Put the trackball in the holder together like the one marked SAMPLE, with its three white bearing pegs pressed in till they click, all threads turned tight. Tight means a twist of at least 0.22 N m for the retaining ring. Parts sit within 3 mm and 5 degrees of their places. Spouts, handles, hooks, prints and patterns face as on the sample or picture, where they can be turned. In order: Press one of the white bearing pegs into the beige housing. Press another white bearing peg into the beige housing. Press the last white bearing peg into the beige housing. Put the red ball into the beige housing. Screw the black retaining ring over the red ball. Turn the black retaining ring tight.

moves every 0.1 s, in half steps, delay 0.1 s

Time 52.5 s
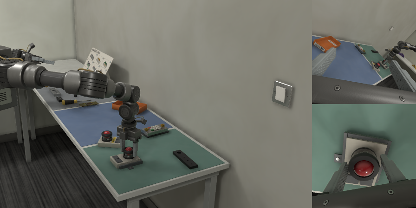C520 R475693614500600500586500450066e444596569 L344624769596507473477465409110e229647757

R500500500500386500500e501488501
R500500500501384501500
R500498500500384500500
R500500500500386500500
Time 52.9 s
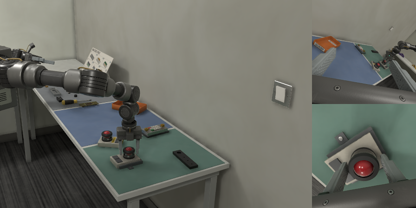C520 R475693614500600500596500529066e444595570 L344624769596507473477465409110e229647757

R500500500500402500500
R500500500500424500500
R500500500500456500500
R500500500500484500500
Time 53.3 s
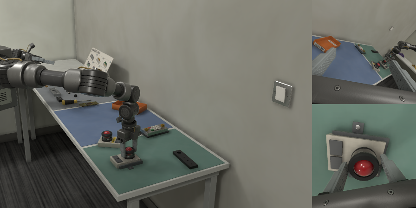C520 R475693614500600500560500580066e444594570 L344624769596507473477465409110e229647757

hold
R500500500500500500486
hold
hold
hold
